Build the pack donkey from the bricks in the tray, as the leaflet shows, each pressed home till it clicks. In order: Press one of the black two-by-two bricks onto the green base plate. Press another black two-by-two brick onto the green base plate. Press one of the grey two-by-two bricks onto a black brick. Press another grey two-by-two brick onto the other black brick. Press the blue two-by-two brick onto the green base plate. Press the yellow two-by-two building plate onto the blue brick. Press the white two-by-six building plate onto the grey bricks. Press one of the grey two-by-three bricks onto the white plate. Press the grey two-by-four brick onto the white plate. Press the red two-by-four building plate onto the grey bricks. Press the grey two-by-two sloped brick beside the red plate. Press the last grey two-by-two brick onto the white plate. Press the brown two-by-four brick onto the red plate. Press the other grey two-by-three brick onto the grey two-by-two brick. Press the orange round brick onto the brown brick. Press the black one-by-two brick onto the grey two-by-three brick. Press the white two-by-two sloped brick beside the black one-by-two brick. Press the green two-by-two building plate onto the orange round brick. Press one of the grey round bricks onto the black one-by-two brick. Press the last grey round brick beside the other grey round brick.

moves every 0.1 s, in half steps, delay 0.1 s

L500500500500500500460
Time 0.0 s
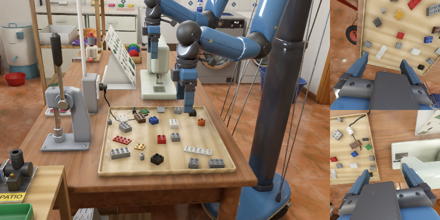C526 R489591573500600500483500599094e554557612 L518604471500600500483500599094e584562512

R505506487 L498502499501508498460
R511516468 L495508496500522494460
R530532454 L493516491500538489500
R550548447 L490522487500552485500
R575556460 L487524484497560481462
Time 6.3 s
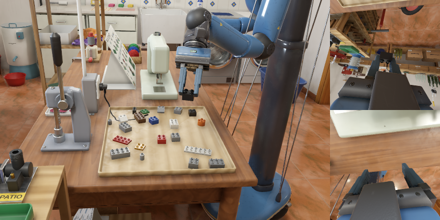C526 R542624625500600500483500599094e621557635 L517580435487574435598500481030e588563514

B499501496
B499502488
B498503479
B497505471
B495506463
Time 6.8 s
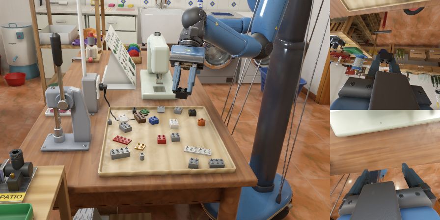C526 R544624626500600500486500599094e623557634 L513580438485574435597500477030e586563515

B495507456
B494509449
B493510442
B493511436
B493511432
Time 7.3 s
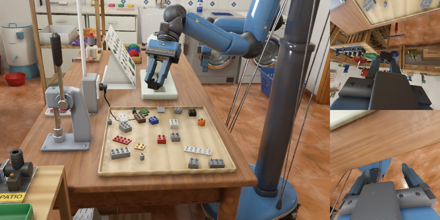C526 R557624634500600500504500600094e636557628 L492580455473574439592500460030e579563517

B492512427
B491513423
B491514421
B491514419
B491514419
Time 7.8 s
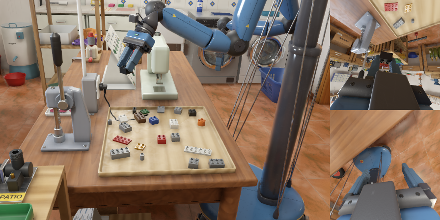C526 R582624642500600500535500594094e654557613 L465580491456574450575500434030e567563523

B491514418
B491514419
B492513422
B492513425
B492512428
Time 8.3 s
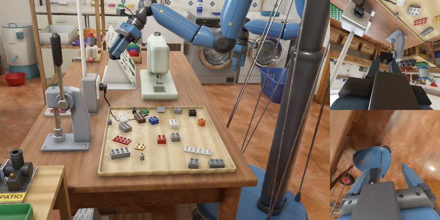C526 R605624642500600500559500581094e667557593 L451580529444574464554500416030e557563533

B492511432
B493510438
B494510444
B494508451
B495507458
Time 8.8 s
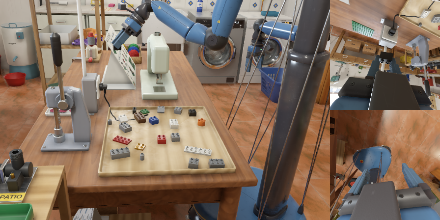C526 R627624636500600500578500562094e673557573 L448580568436574480530500405030e552563543

B496506465
B497505473
B498503482
B499501491
hold
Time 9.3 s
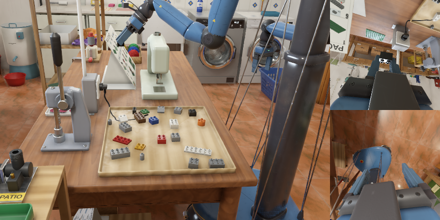C526 R634624632500600500585500553094e674557564 L450580583434574487519500402030e550563548

hold
hold
hold
L479494501500502500500
L452486506500504500500
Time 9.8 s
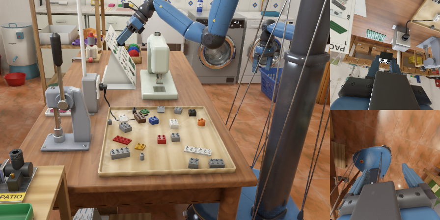C526 R635624632500600500585500553094e674557563 L450580584434574487519500402030e550563548

L425478510500506500500
L407474514500508500500
L392472514500508500500
L387470511500508500500
L385470507501510501500
